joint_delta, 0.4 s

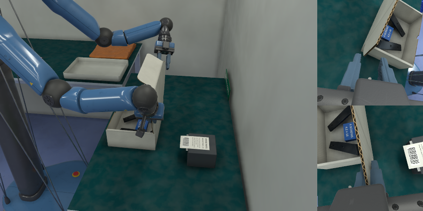R joints 12 37 68 40 -109 -89, 635 -194 200, 0 62 -79, 100 -1 0, 7. L joints 18 37 67 47 -111 -76, 626 232 216, 3 -71 -71, -96 -22 17, 34. Torso joints 731. Base. Camera 763 -1019 802, -11 83 -55, 99 13 0

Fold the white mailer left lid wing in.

R499500501499499501498 L438505495427525358500 B500500500
